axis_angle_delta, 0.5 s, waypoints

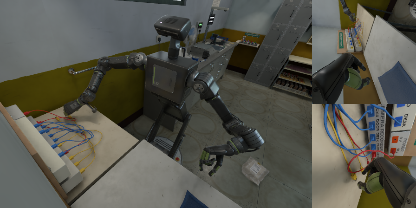R 469 -530 47, 2 -68 -73, 100 3 0, 13, tips 15 27 125, 15 67 125, 6 44 74, -10 40 66, -22 39 59. L 380 419 207, 68 7 -73, -9 100 1, 12, tips 16 -28 125, 15 -66 126, 6 -44 74, -10 -41 66, -21 -39 59. Base. Camera 785 383 763, -69 -42 -59, -57 82 9

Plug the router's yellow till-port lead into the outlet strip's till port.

right position: 0.4 -2.4 -2.5; rotation: 0.17 0.09 0.98 1.9; gripper: 1.3; thumb: 0.0 0.0 0.0; index: 0.0 0.0 0.0; middle: 0.0 0.0 0.0; ring: 0.0 0.0 0.0; little: 0.0 0.0 0.0
left position: 0.0 0.0 0.0; gripper: 1.2; thumb: 0.0 0.0 0.0; index: 0.0 0.0 0.0; middle: 0.0 0.0 0.0; ring: 0.0 0.0 0.0; little: -0.1 0.0 -0.1
base: 0.0 0.0 0.0
